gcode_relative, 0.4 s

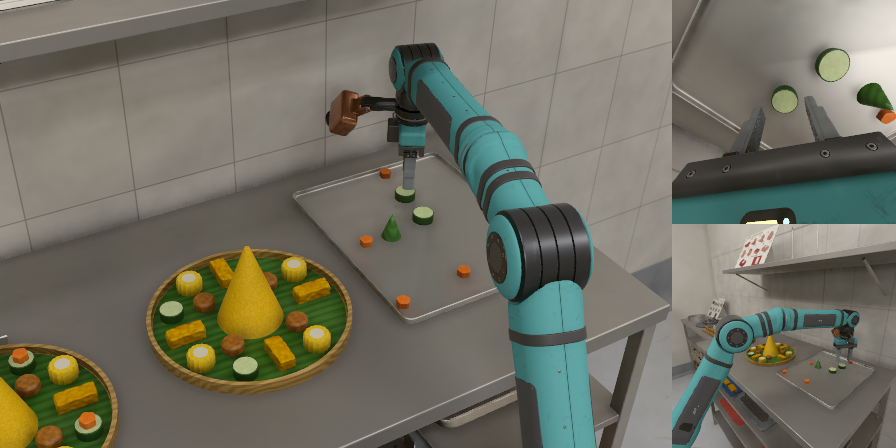R 919 -131 57, 0 1 -100, -91 42 1, 52. Base. Camera -423 566 1023, 75 -31 -58, -37 -93 2

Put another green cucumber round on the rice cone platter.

G91 G1 X0.2 Y1.9 Z0.2
